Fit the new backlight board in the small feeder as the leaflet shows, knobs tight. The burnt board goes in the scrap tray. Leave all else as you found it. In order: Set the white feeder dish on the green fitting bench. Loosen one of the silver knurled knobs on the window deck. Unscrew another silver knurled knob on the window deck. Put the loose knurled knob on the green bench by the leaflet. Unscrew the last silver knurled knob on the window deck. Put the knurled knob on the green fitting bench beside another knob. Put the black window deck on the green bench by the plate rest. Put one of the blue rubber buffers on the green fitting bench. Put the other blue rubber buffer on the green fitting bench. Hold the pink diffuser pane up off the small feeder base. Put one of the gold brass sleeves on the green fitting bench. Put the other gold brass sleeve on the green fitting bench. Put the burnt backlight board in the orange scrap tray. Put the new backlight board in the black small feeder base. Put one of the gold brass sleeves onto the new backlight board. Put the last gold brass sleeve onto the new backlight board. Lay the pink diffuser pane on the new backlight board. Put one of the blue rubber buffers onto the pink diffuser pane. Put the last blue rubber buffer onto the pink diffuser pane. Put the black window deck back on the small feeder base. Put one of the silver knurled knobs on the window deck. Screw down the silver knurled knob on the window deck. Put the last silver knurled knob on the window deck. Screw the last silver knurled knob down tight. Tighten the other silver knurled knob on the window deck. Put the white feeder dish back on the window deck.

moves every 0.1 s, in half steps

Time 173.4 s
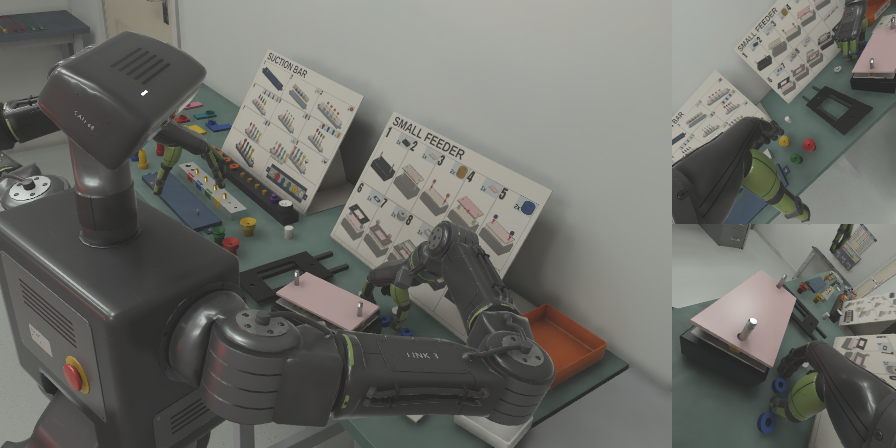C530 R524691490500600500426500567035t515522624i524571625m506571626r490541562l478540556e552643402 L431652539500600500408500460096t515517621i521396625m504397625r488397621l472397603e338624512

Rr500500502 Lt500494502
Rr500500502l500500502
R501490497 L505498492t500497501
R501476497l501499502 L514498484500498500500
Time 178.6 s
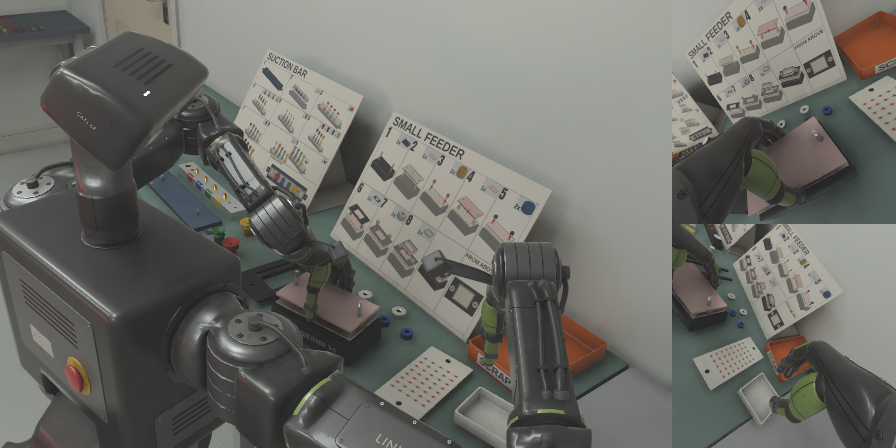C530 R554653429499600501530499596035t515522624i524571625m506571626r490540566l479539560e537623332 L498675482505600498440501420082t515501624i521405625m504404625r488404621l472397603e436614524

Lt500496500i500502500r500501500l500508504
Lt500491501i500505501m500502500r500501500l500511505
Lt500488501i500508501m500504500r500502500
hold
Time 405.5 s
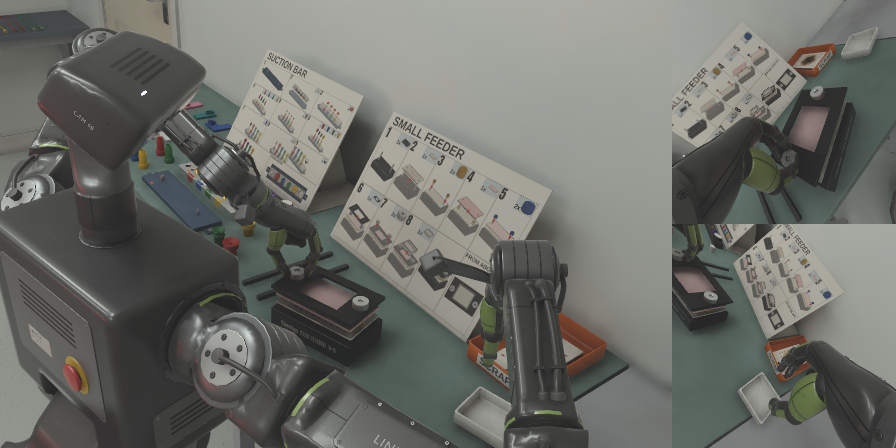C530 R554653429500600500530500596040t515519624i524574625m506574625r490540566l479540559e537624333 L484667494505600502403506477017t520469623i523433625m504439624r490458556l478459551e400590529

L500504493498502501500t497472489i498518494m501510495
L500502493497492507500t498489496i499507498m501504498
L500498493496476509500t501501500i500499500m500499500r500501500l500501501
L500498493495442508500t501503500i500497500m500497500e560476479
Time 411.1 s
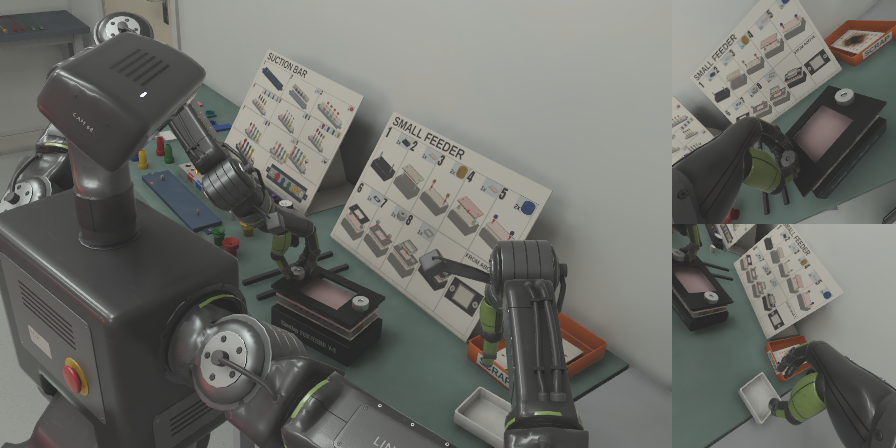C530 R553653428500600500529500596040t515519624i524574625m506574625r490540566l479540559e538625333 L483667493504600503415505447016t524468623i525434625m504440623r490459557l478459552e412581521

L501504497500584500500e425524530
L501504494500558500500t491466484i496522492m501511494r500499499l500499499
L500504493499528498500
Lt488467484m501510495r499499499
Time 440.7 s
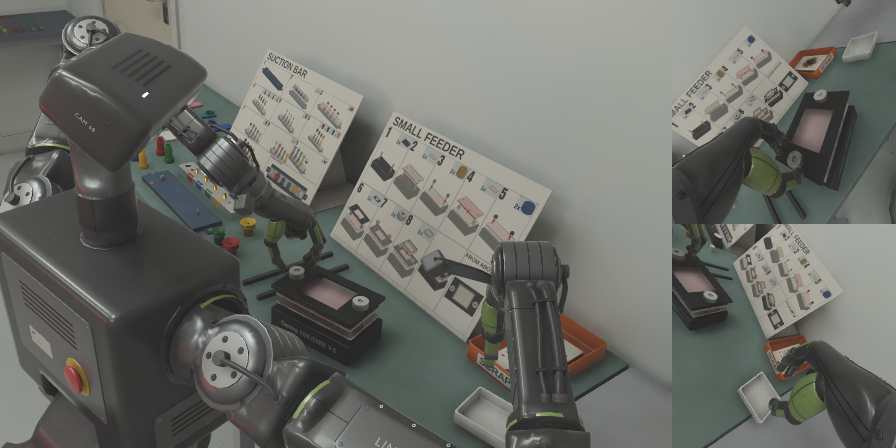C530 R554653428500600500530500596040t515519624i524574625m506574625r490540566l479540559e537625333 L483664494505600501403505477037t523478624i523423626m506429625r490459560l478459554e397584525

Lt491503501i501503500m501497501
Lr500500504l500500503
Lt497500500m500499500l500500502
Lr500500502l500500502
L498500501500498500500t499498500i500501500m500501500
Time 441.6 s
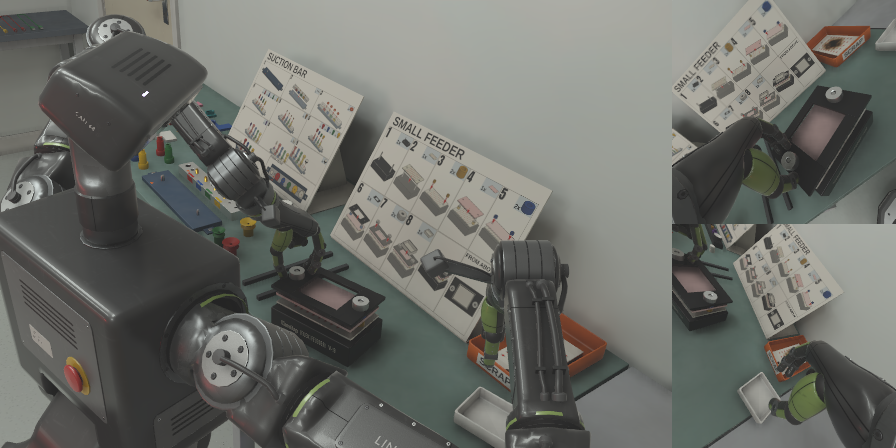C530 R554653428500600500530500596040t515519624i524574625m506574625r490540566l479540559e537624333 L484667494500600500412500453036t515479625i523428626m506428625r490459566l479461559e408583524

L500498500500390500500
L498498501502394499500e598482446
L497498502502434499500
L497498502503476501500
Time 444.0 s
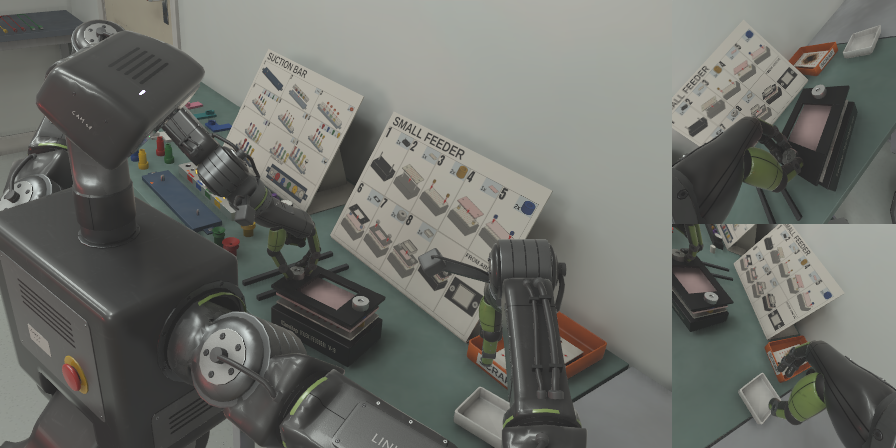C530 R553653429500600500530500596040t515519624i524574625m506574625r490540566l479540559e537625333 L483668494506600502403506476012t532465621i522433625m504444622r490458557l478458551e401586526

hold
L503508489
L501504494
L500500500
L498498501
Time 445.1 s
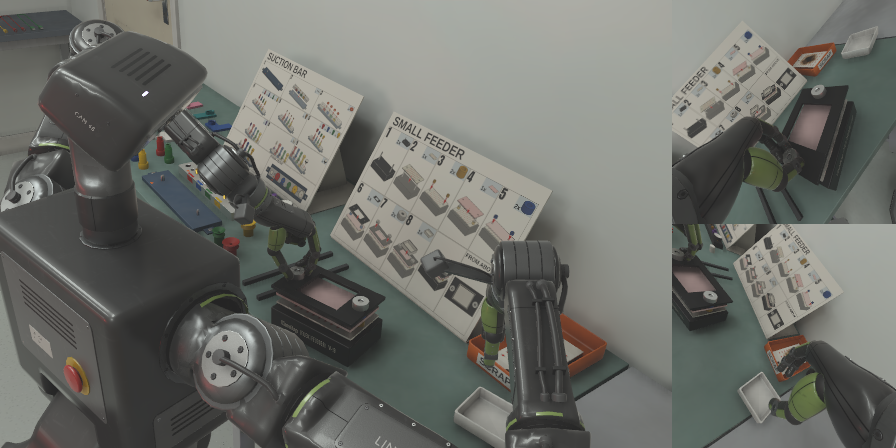C530 R554653428500600500530500596040t515519624i524574625m506574625r490540566l479540559e537624333 L483667495505600501403505477013t534466622i522432626m505443622r490457556l478458551e399586526

L500488500t499504500i500496500m500495500
L497482499t494511501i500491500m500487501r500501502l500501501
L496478500t488513502i501493500m501486502r500503503l500500503
Lt486510502i501499500m501490502r500502506l500501503
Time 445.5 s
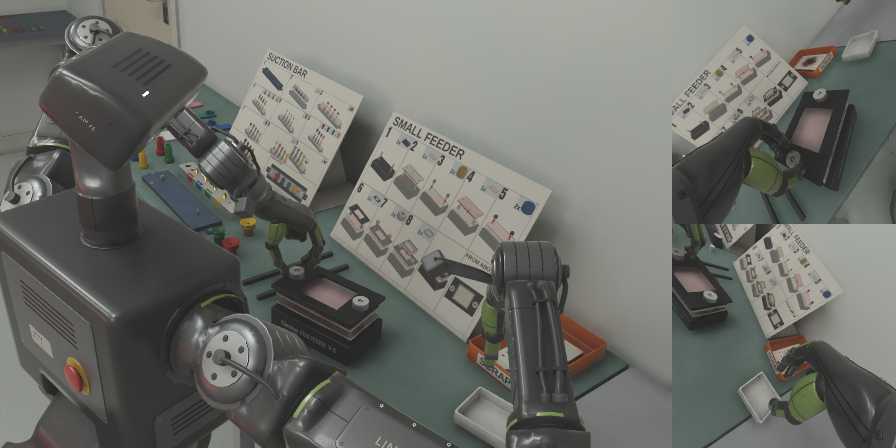C530 R554653428500600500530500596040t515519624i524574625m506574625r490540566l479540559e537624333 L484665495505600501403506477029t530474622i523425626m505434623r490458557l478459552e398584525

L498494501t489504502r500501504l501503504
Lt494501501m501498501r500500503l501502505
Lt497500500r500500502
Lr500500502l500499503
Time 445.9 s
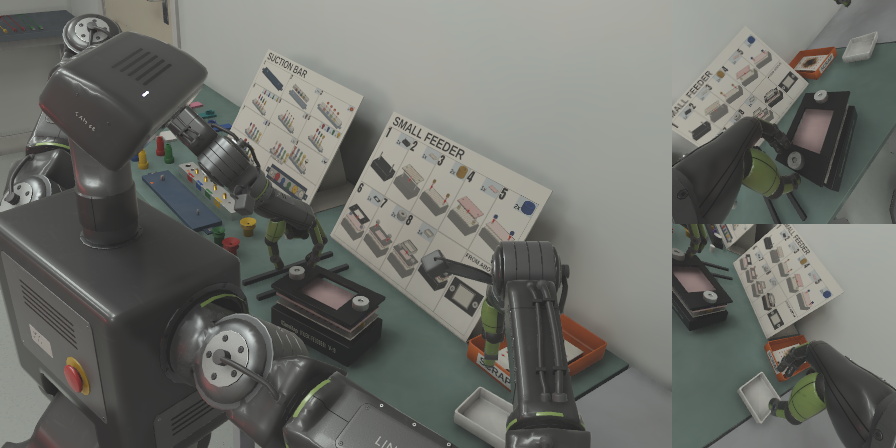C530 R554653428500600500530500596040t515519624i524574625m506574625r490540566l479540559e537624333 L484664495505600501403505477039t517481625i524426626m506427625r490460563l479461558e398584525

Lt498500500r500500502l500500502
L497502499498498501500t499499500i500501500r500500503
L501512497499486506500t500493499i500503499m500503499r500500501l501500500
L505522492496468509500t500499500i500501500m500500501r500500501e555492490
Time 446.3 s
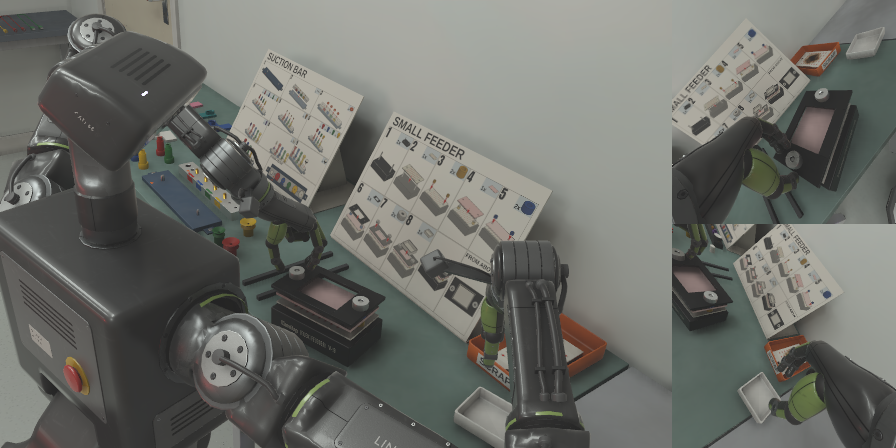C530 R554653428500600500530500596040t515519624i524574625m506574625r490540566l479540559e537624333 L484665494502600501405502470034t516477624i523428625m506428625r490460565l479461560e400584525

L504518495497436507500t500493499i500504500m500503500r500500499e580484477
L502506499499406503500t499502500i500499500m500500501r500500501e597476463
L500498500500390500500i500499500
L498498501502394499500m500499500e598482446
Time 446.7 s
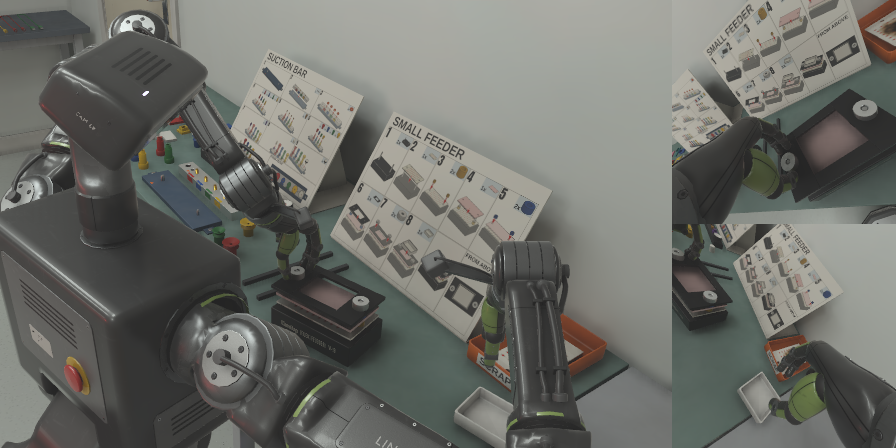C530 R554653428500600500530500596040t515519624i524574625m506574625r490540566l479540559e537624333 L484667493500600499445499416035t515478624i524428625m506428626r490460566l479461559e419580518

L496498500502434499500
L496498500502476499500
L497498502500496500500
hold
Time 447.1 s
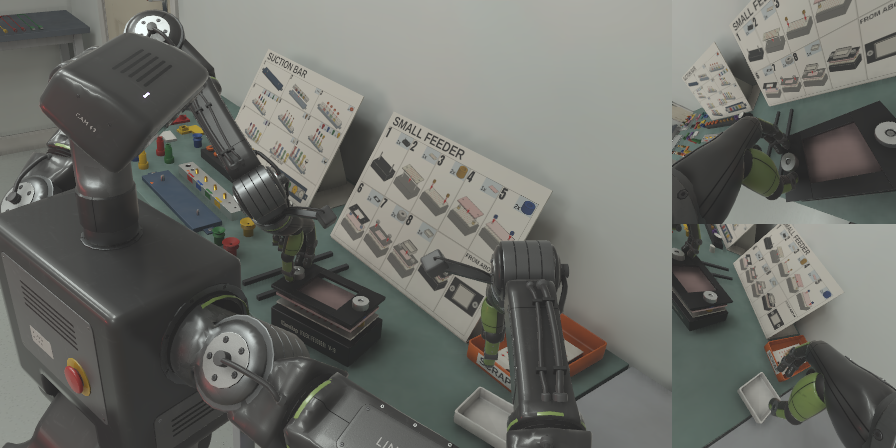C530 R554653428500600500530500596040t515519624i524574625m506574625r490540566l479540559e538624333 L484667493501600500463500407036t515479624i524428625m506428625r490460566l479461559e426578514

L497500499t500495500i500506500m500506500
L496506498506500499500t500489500i500512500m500512500
L496512498510500496500t500497500i500504500m500503500e522514498
L496514498508502497500t501488498i499504499m500504498r500500499l500500499e518522510
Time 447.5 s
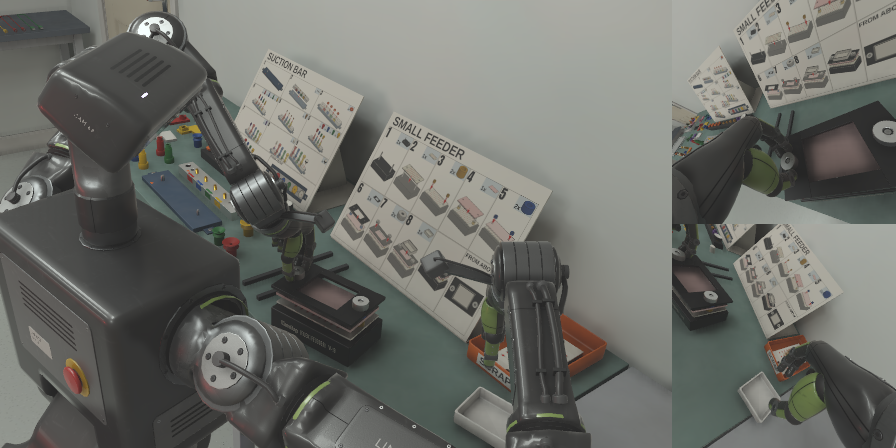C530 R554653428500600500530500596040t515519624i524574625m506574625r490540566l479540559e537624333 L484667493502600504463505407025t514474624i524434626m506434626r490460566l479461559e428579513

Lt503475492i498510496m499509495r500500497l500500498e512522512
Lt505463484i498518493m499517492l500500497
L499514506501502502500t505464484i498519493m499517492r500500497
L499512506501504502500r500500497l501500498
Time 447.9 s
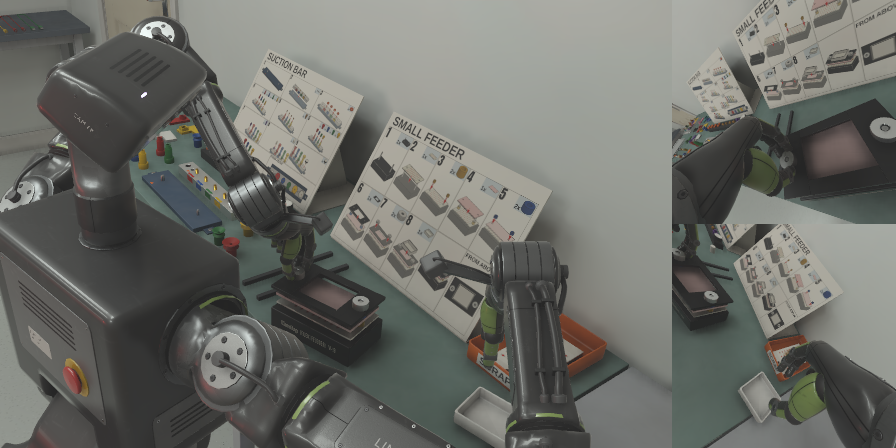C530 R553653428500600500530500596040t515519624i524574625m506574625r490540566l479540559e538624333 L484667492502600504461505408018t515469623i524435625m506436624r490460563l479461556e428581515

L497512507500510500500m500517492r500500497l501499498
L499512506502536499500r500500497l501499498
L499512506503566501500r500500497l500500498
L500512504501582502500l500500498e426516541
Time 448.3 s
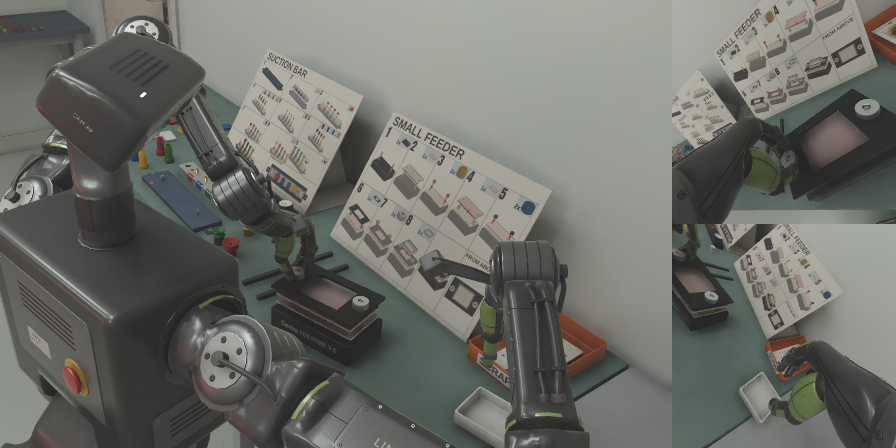C530 R553653428500600500529500596040t515519624i524574625m506574625r490540566l479540559e538624333 L483667493504600504434505425018t523469623i524434625m506438624r491460559l479460554e420582519

L503512501500586500500m499515493r499499498l500500498e420520538
L503512498500588500500e419524533
L504512495500582500500t494466485r500499499l500499499e430522524
L504510495500554500500
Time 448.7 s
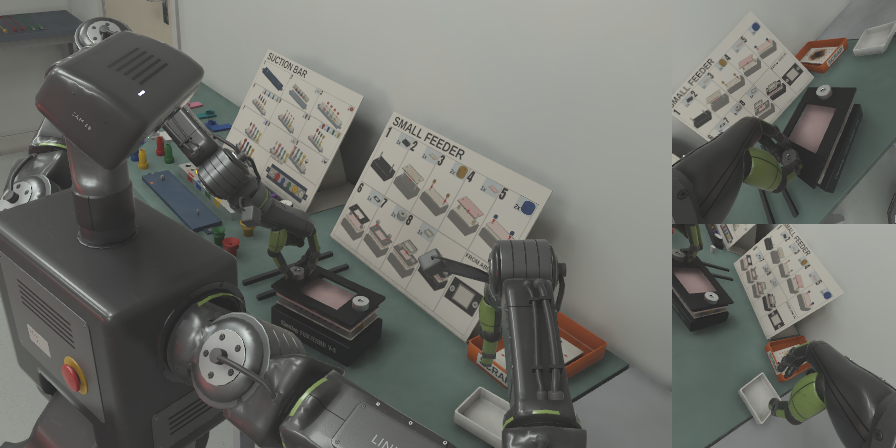C530 R553653429500600500530500596040t515519624i524574625m506574625r490540566l479540559e537625333 L483668494505600501404505472012t530466622i523433625m504444622r490459558l479459552e403585525

Lr500499499l500499499
L504510491
hold
L504510491500504500500r499499499
L500504496
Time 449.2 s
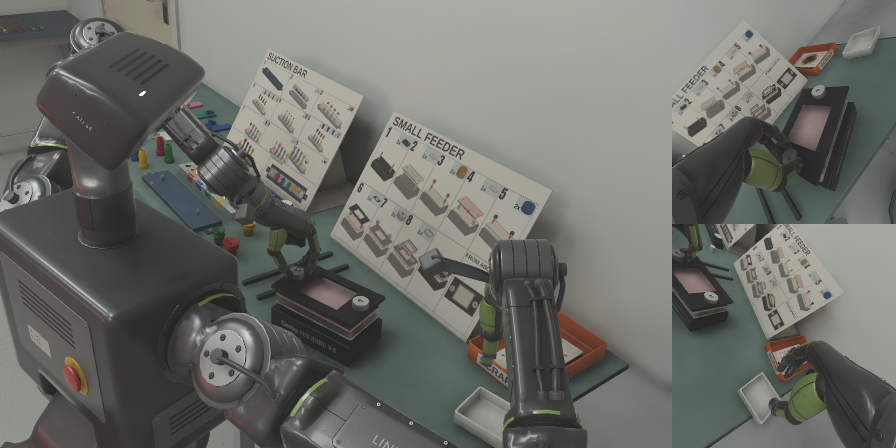C530 R553653429500600500530500596040t515519624i524574625m506574625r490540566l479540559e537625333 L483668494506600501403506476012t531465622i523433625m504444622r490458557l478459551e400585526

L497500499e491512508
L498500501
hold
hold
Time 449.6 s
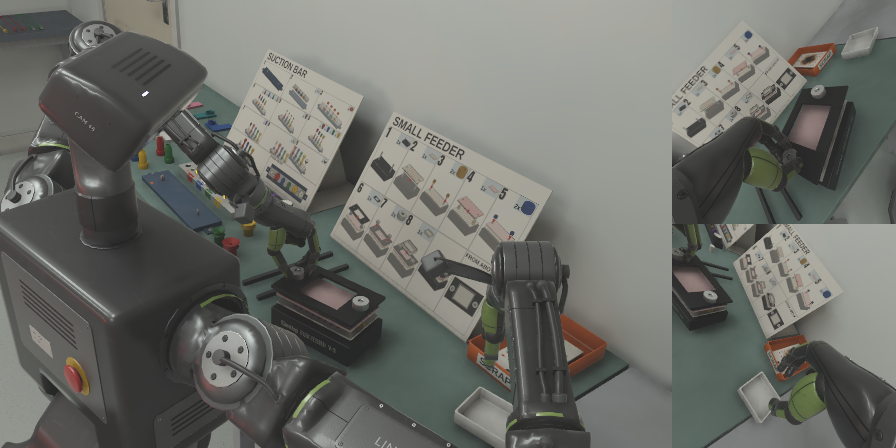C530 R554653428500600500530500596040t515519624i524574625m506574625r490540566l479540559e537624333 L483668494505600501403505477012t531465622i523432625m504444622r490458556l478459551e399587527

L500498500t493477490i498516495m501507496r500499500
Lt497492498i499506499m500502499
L499492498t500501500i500499500m500499500r500501500
L497488499t499503500i500497500m500497500r500501500
L497480499t499505500i500495500m500495500
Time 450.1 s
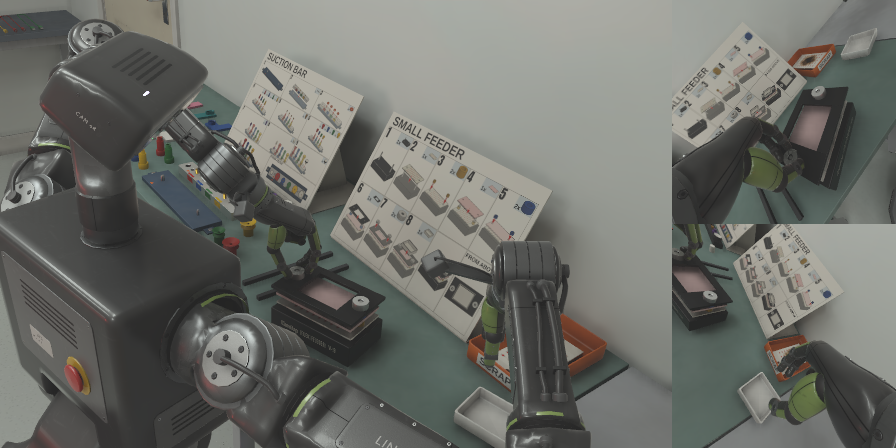C530 R554653428500600500530500596040t515519624i524574625m506574625r490540566l479540559e537624333 L483667495505600501403505477016t533467622i523430626m504442623r490458556l478459551e398586526

L497478499t492513501i500490499m500486501r500500503l500500503
L498484501t487512502i500494500m501486502r500501504l500501503
L498494501t487508502i500501500m502490502r500501507l501502506
Lt491503501
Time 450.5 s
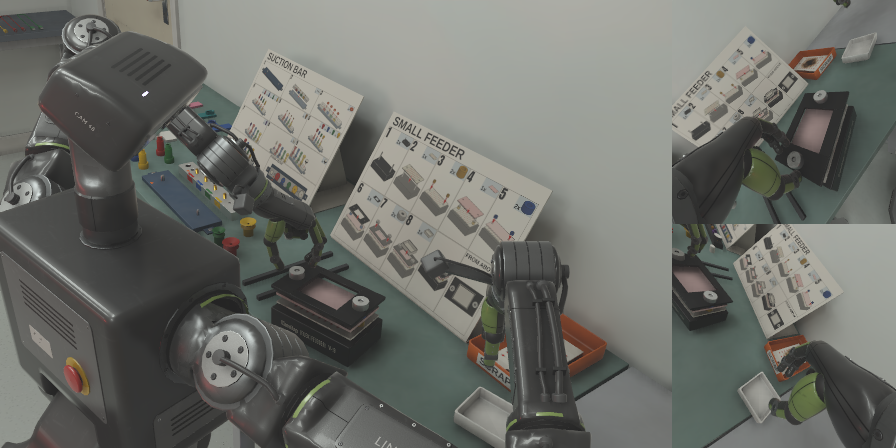C530 R554653428500600500530500596040t515519624i524574625m506574625r490540566l479540559e537624333 L483664494505600501403505477039t519480624i523425625m506427625r490460562l479460556e397584525

Lr500500504l500500503
Lt497500500r500500502l500500502
Lr500500502
L498502501501498502500
L502512496499486506500t500494499i500503499m500502499r501500500
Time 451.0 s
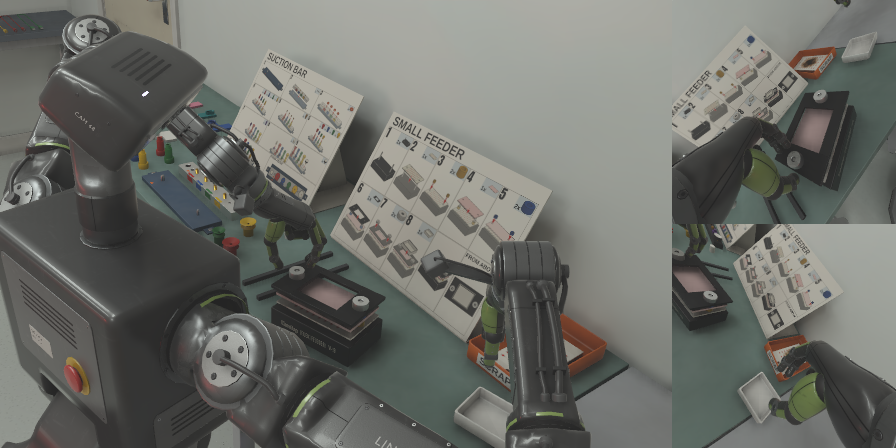C530 R554653428500600500530500596040t515519624i524574625m506574625r490540566l479540559e537624333 L483664494505600501403505477039t515480624i523427625m506427625r490460565l478461559e398584525

L506522494496468509500t500499500i501500500m500499500r500500501l500500501
L505518497498436508500t500492499i500504500m500503500r500500499l501500500e581484478
L502506499499404503500t500501501i500499501m500499501r499500500e600472460
L500498500500390500500t500502500i500499500m500500501
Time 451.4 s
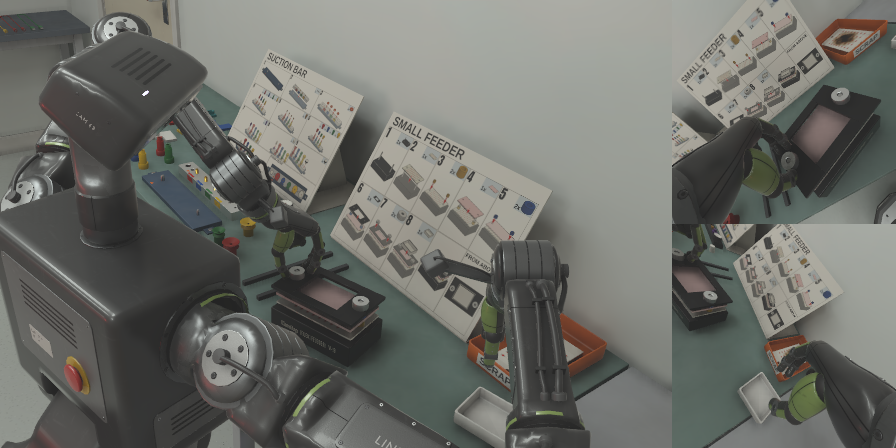C530 R554653428500600500530500596040t515519624i524574625m506574625r490540566l479540559e537624333 L484667493499600499423499437031t515475624i523430625m506428625r490460565l479461559e413581521

L498498501502394499500r500500501e598482446
L497498502503432501500t500502500l500500501
hold
L497498502500496500500
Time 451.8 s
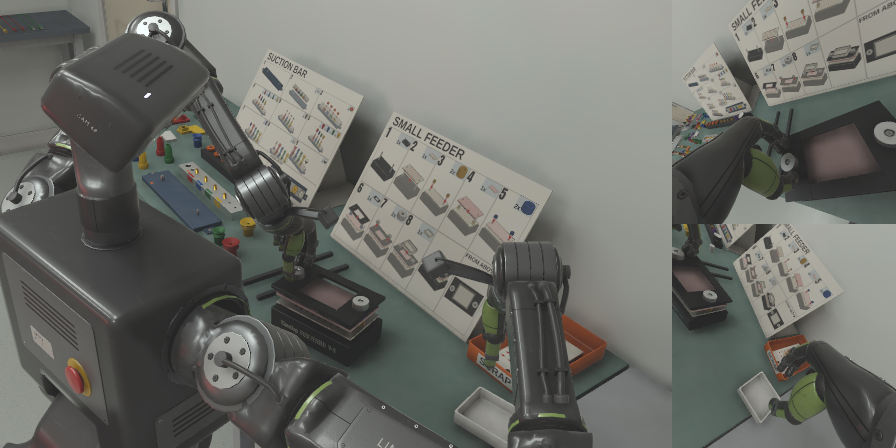C530 R554653428500600500530500596040t515519624i524574625m506574625r490540566l479540559e538624333 L484667493500600500463500407036t515479624i524427625m506427626r490460566l479461560e426579514

hold
hold
hold
hold
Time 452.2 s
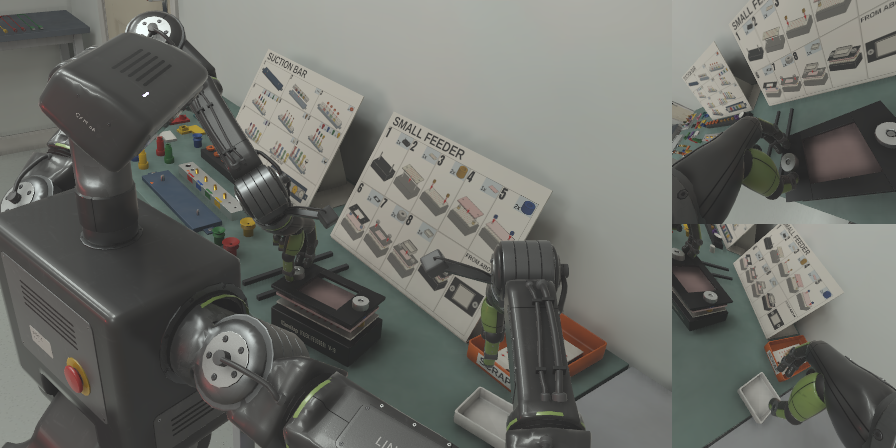C530 R554653428500600500530500596040t515519624i524574625m506574625r490540566l479540559e538624333 L484667493500600500463500407037t515479624i524427625m506427626r490460566l479461560e426579514

hold
hold
hold
L496506498506500499500t500488500i500511500m500512499
L497512495510502496500e522512498
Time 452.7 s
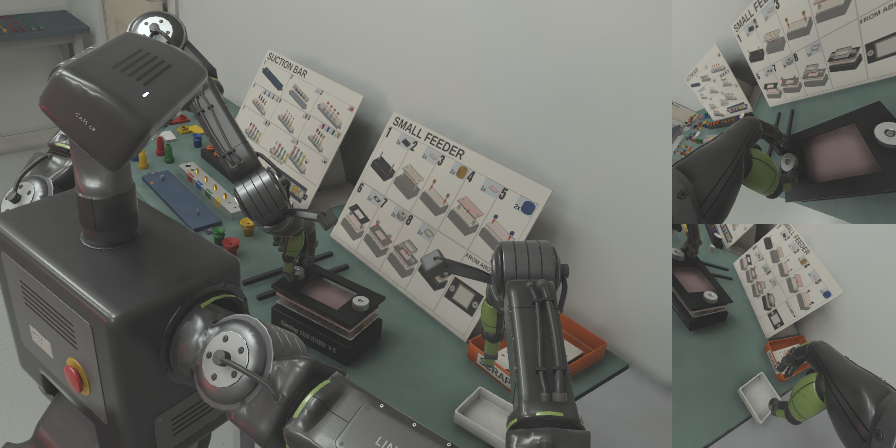C530 R554653428500600500530500596040t515519624i524574625m506574625r490540566l479540559e538624333 L484667493501600502463503407028t514476625i524433625m506434625r490460566l479461560e427579513

L495514496508502497500t500497500i500503500m500502499e519522507
Lt502488497i499503499m500504498r500500498l500500499e512524512
L498516504500502500500t503475492i498510496m500511495r500500497l500500497
Lt505463484i497518493m499518492r500500497
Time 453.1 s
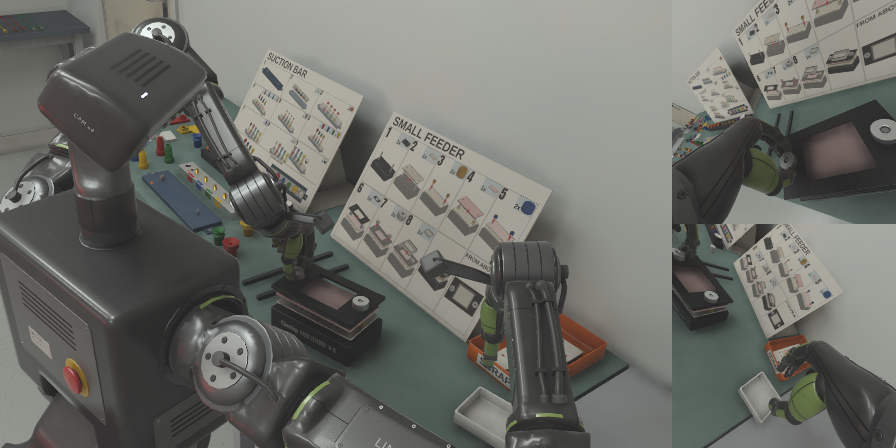C530 R553653428500600500530500596040t515519624i524574625m506574625r490540566l479540559e538624333 L484667492502600504462504408020t515470623i524435625m506435625r490460565l479461559e428581515

L497514502503504501500t505464483i498518493m499518491r500500497l501500497
L497512502503510501500m499518492r500500497
L498512504501536502500r500500497l501499498
L498512504501566502500t504466484r500500497l500499498
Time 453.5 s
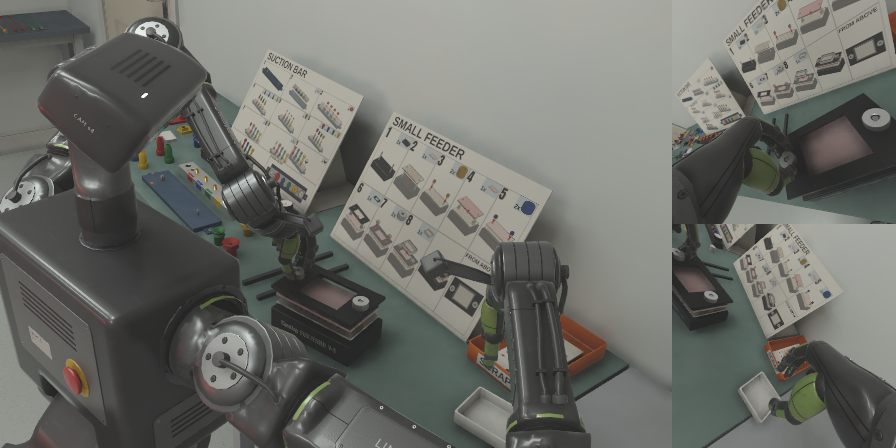C530 R554653428500600500530500596040t515519624i524574625m506574625r490540566l479540559e538624333 L484667492502600504446504416018t519468623i525435625m505437624r490460561l479460555e425582517

L499512503500582500500t502466484i496518493l500500498e428516540
L500512500500586500500t498466484i496520493m501516493r500499497l500500498e422518537
L502512499500586500500t497466484i497519493l500499498e421522532
L502512496500582500500
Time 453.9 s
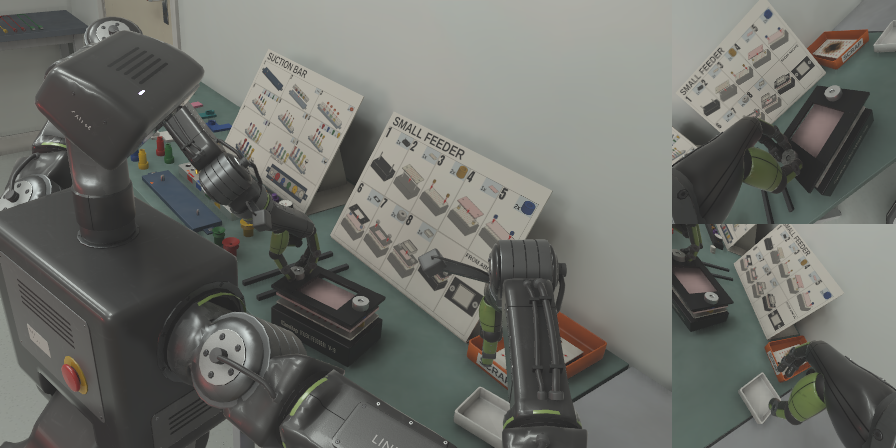C530 R553653429500600500529500596040t515519624i524574625m506574625r490540566l479540559e537624333 L483668494505600502408505461013t531466622i523433625m504442623r490459558l479459552e407584525

L505510492500554500500t492468485i498520493r500499498l500499498
hold
hold
L503510486r499498499
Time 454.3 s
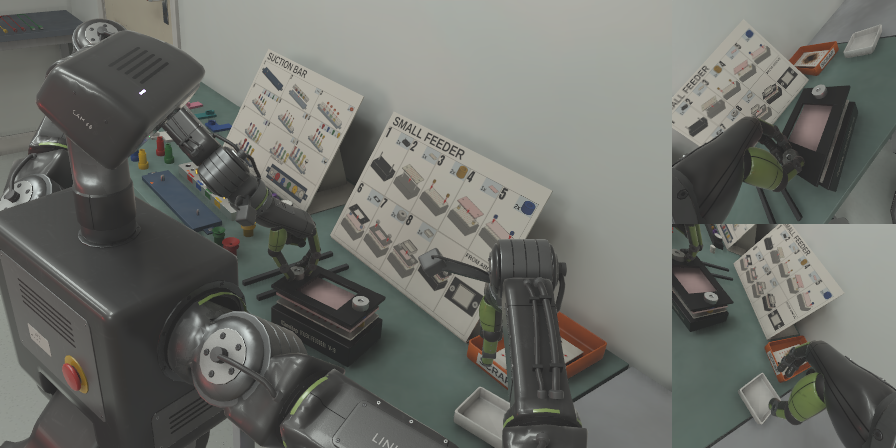C530 R553653429500600500530500596040t515519624i524574625m506574625r490540566l479540559e537624333 L484668494505600502403506475011t534465621i523434625m505444623r490458556l478459551e401586526

L502508487
L500504493
L499500498
L500498500
hold
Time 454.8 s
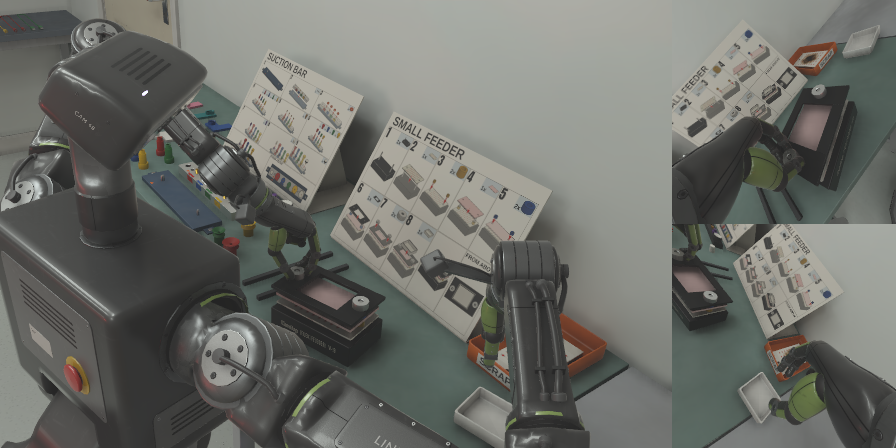C530 R554653428500600500530500596040t515519624i524574625m506574625r490540566l479540559e537624333 L483668495505600502403505476011t534465621i523433625m505444623r490457556l478458551e400586526

hold
Lt488470487i498519494m500508495
Lt492477491i498515496m500506496
Lt496492498i500505499m500502499
L500496500t500501500i500499500m500499500
L499492498t500503500i500497500m500497500
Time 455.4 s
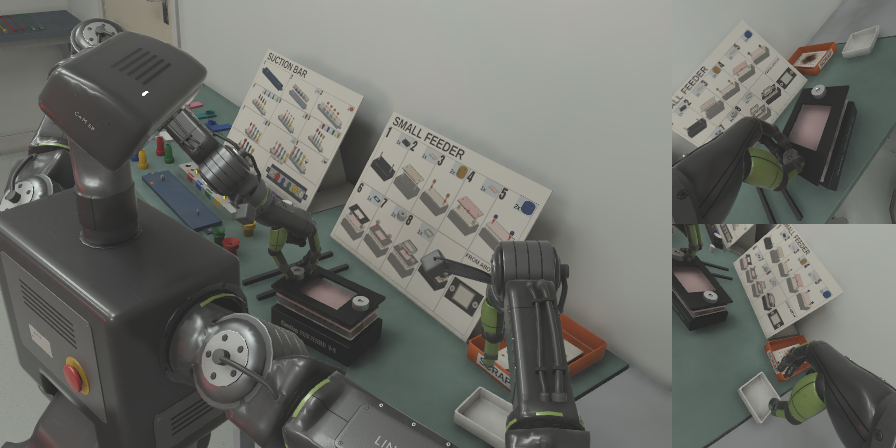C530 R554653428500600500530500596040t515519624i524574625m506574625r490540566l479540559e537624333 L484667495505600501403505476013t535466622i523432625m505443623r490457556l478458551e400586526

L499488498t499505500i500495500m500495500
L497482499t492513502i500490500m501484501r500502504l500501504
L497478499t485513502i500494500m502483502l500501503
L498484501t486508502i501500500m501489502r500502507l501502506
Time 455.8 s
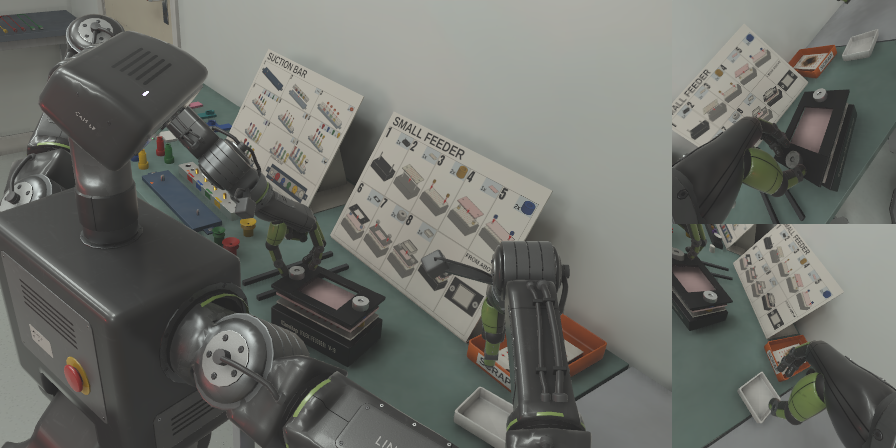C530 R554653428500600500530500596040t515519624i524574625m506574625r490540566l479540559e537624333 L484665494505600502403505477032t530475623i523425625m505432624r490458558l478459553e399583525

Lt490503501m501497501r500500504l500500503
Lt494500500i500502500m500501500r500500504l500500503
Ll500500502
Lt498500500r500500502
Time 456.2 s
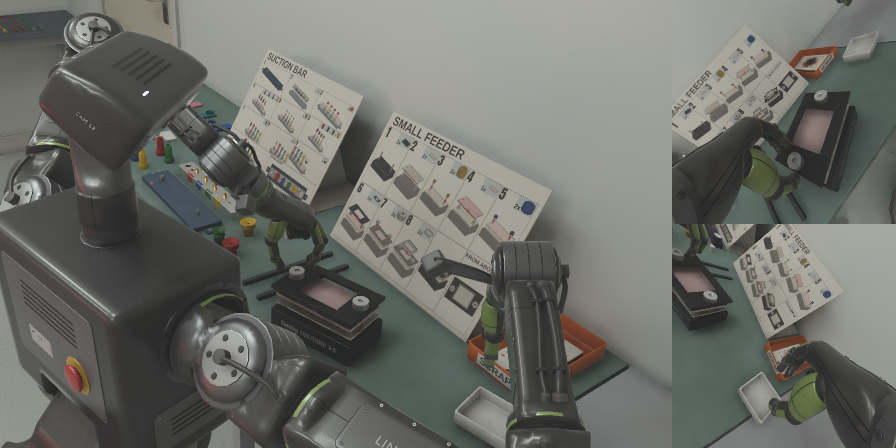C530 R554653428500600500530500596040t515519624i524574625m506574625r490540566l479540559e537624333 L484664494505600501403505477039t516480624i524426625m506426625r490459564l478460558e398583525

hold
Lr500501501l501500501
Lr500501501
hold
L497500502
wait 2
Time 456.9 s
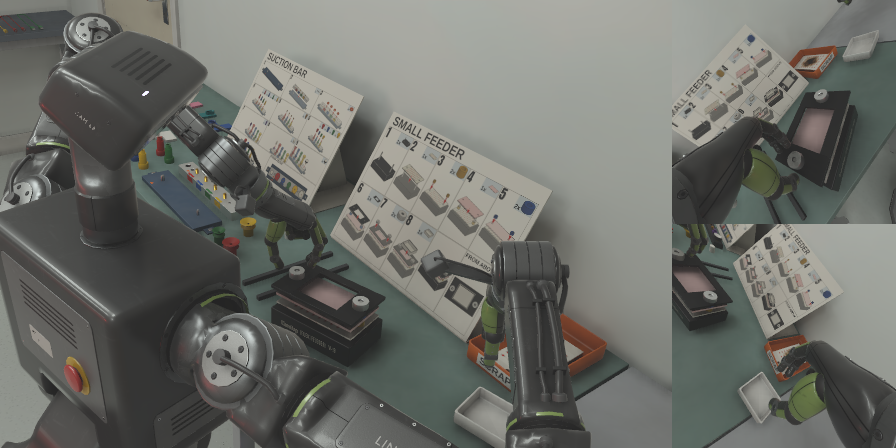C530 R554653428500600500530500596040t515519624i524574625m506574625r490540566l479540559e537624333 L484664495505600501403505477039t516480624i523426625m506426625r490460566l479460559e398583525

hold
L499486498m500499500
L502474496500494500500
L518472484500470500500e543466474
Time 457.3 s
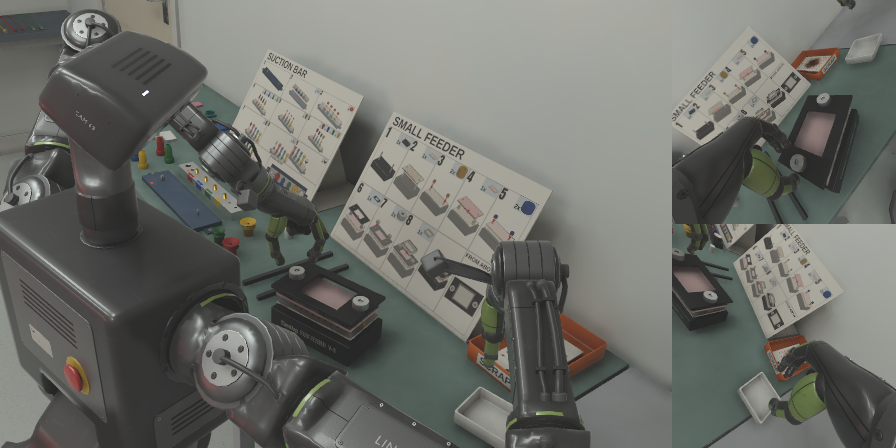C530 R554653428500600500530500596040t515519624i524574625m506574625r490540566l479540559e537624333 L484661494505600501404505472040t515480624i523426625m506425625r490460566l479460559e398582524

L538478470500446500500e592454455
L554486457500428500500e634454431
L564492451502416499500e652464411
L566498447502410499500e653480394
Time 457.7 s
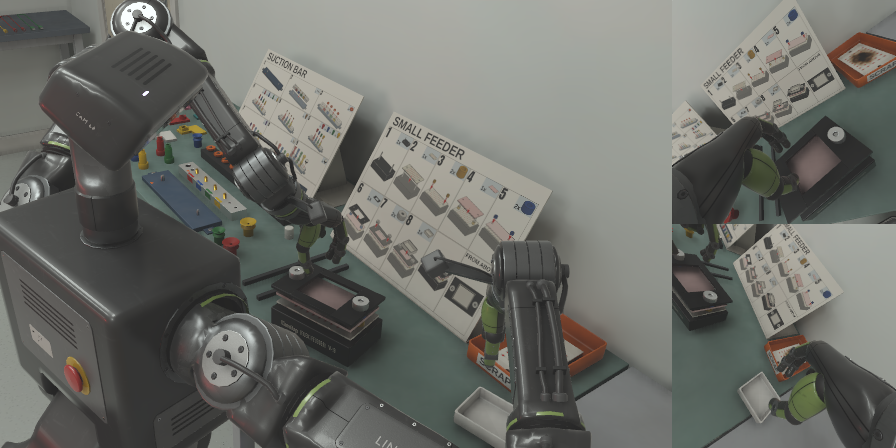C530 R554653428500600500530500596040t515519624i524574625m506574625r490540566l479540559e537624333 L495658486503600503427505432040t515480624i523426625m506425625r490460566l479460559e423573510

L565498448501410497500e639512402
L558498453501418497500e619548434
L549500458499428498500e601570459
L535502469500446500500e575566473
